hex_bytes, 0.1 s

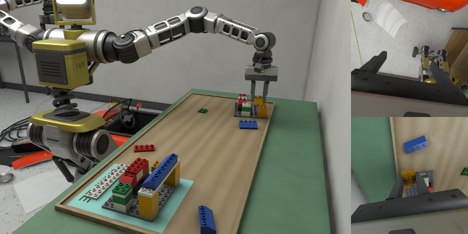R 309 349 1066, 0 100 0, -99 0 17, 30. L -633 199 1604, 0 100 0, 92 0 -38, 110. Base. Camera 1272, 0 37 93, 100 0 0

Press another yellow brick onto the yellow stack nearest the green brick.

7507A484080D804822FFF800800800800800800000800800800
